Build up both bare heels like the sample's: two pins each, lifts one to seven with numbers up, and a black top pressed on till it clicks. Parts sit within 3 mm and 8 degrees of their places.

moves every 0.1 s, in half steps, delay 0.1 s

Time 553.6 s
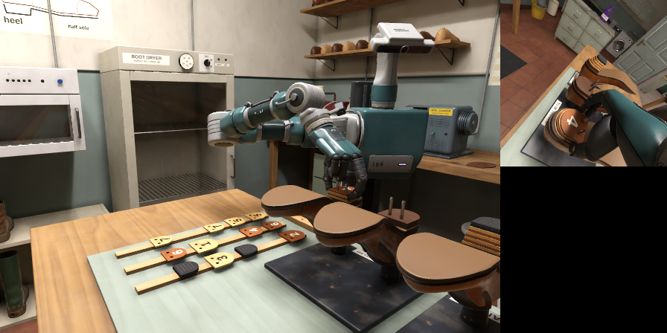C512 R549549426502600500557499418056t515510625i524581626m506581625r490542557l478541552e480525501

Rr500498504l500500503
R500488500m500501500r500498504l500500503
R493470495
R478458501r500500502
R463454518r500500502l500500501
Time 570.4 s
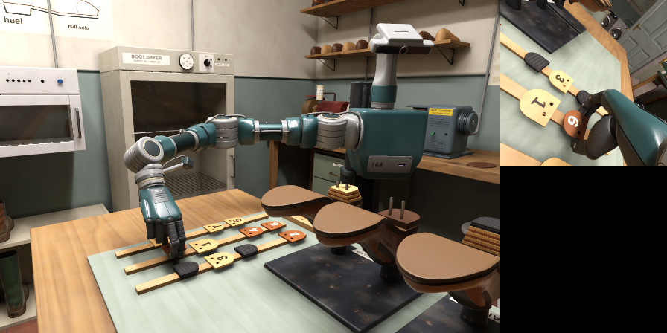C512 R454581423500600500557500418044t515517624i524576626m506575625r490540559l479540553e479527510

R558426511t501507499i500497499m500497499
R580428515i500497500r499502499
R592432517t501509499i500496500m500496499
R594432518t501512498i499495499m500495499
R594432518t500513498i499494499m500494499r500501499l500500499
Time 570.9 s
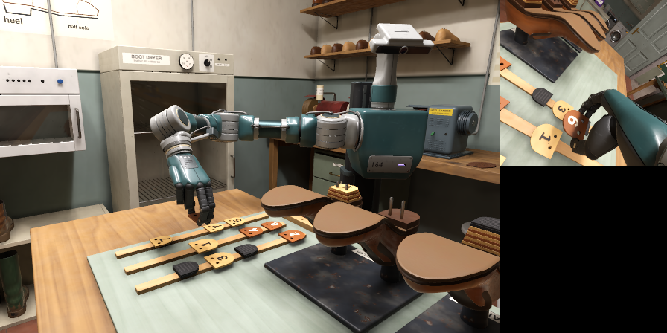C512 R472563426499600500557500418044t515517624i524576625m506576625r490542557l478541552e479525520

R594432516501502498500t500512498
R594434516r500501499
R597438515
R602446512
R607456505t501510499
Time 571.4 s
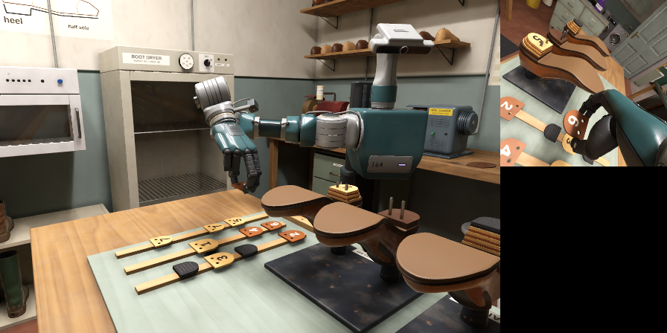C512 R497546429499600500556500417044t515517624i523576625m506576625r490543556l478541551e479524524

R611468499i500495500m500495499
R611478494
R605488492
R595496490t500509499i500496499
R576498492t500508499m500496499
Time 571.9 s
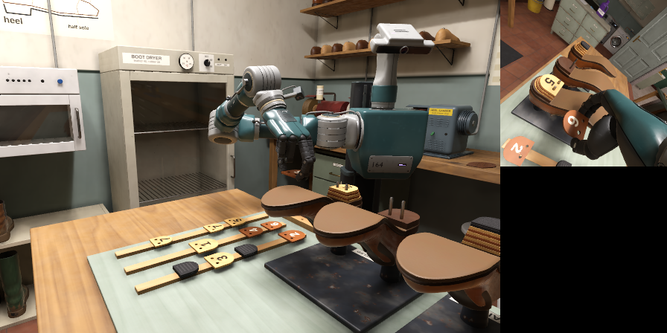C512 R525540428499600500556501417044t515517624i524576626m506576625r490543556l478541551e479524515

R555500495t500507499i500497499m500497499l500500501
R530498498r500500501
R513498500t500509499i499496500m500496499
Rt501511499i499495500m500495499
Rt501512499i499494500m500494499r500500499l501500499
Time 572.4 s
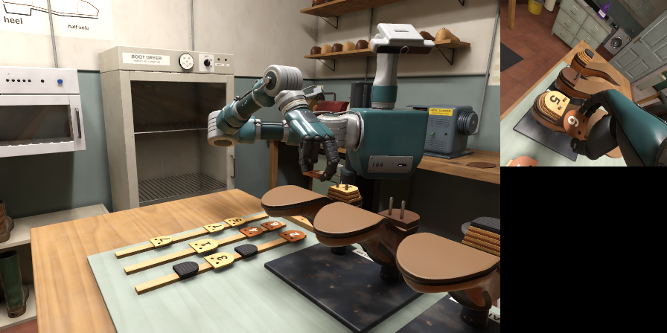C512 R534540427499600500556500417044t515517624i524576625m506576625r490543557l478541552e479525507

R504500501
R516500502t501509499i500495499m500495499
R533502502500498500500t501507499i500497499m499496499
R549502501t500505499m499497499r500500501l500500501
R558504500500498500500i500498500r500500502l500499502e504496472
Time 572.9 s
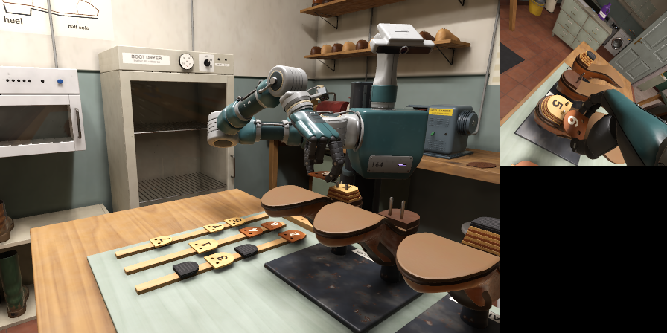C512 R538540427500600500556500417044t515517625i524576625m506576625r490542556l478541551e479525505

R553506500r500499503l500499503
R542506501500498500500t501510499i500496500m500496500r500500501l501500501
R529506502t501513498i499494499m500494499r500500499
R516504502t501512498r500501498l500501498
R508506503t500511498r500501498
